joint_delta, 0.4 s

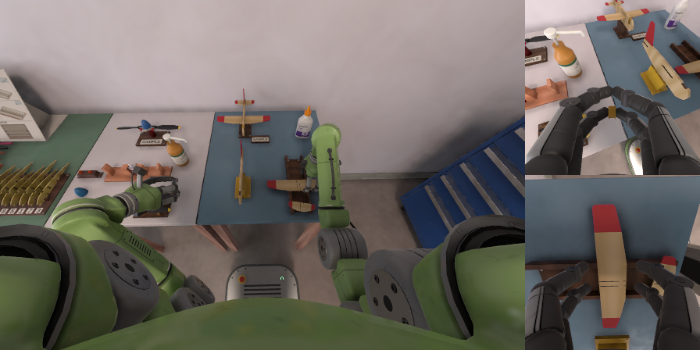R joints 0 -20 72 60 61 -148 -121, 473 -199 64, -1 1 -100, -100 -1 1, 67, tips 18 -41 147, 18 42 147, -18 42 147, -18 -42 147. L joints 49 -25 30 134 104 -143 106, 391 290 191, 69 -26 -67, -35 -94 0, 0, tips 18 6 146, 18 -7 146, -18 -12 147, -18 11 147. Torso joints 741. Base. Camera 101 -1 712, 53 -1 -85, -2 -100 0

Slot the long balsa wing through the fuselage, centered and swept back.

R498512427536444565455495t500502500i500498500m500498500r500502500 L500500500500500500500501t500499499i500503498m500508497r500492497
